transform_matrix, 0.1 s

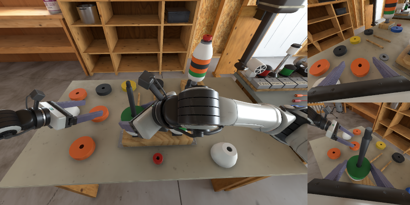R 400 67 160, 48 53 -70, 75 -67 0, 89. L 510 288 74, 70 -44 -56, -53 -85 0, 110. Base. Head 0 46. Camera 150 0 489, 69 0 -72, 0 -100 0
right matrix: 0.464 0.745 0.479 0.400 0.522 -0.667 0.533 0.067 0.716 0.003 -0.698 0.160; gripper: 0.089
left matrix: 0.470 -0.532 0.704 0.510 -0.300 -0.846 -0.440 0.288 0.830 -0.004 -0.558 0.074; gripper: 0.110
base: 0.000 0.000 0.000
head: 0.001 0.810

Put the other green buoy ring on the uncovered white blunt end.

right matrix: 0.463 0.747 0.478 0.401 0.523 -0.665 0.533 0.067 0.716 0.003 -0.698 0.146; gripper: 0.110
left matrix: 0.469 -0.534 0.703 0.510 -0.300 -0.845 -0.442 0.288 0.831 -0.003 -0.557 0.074
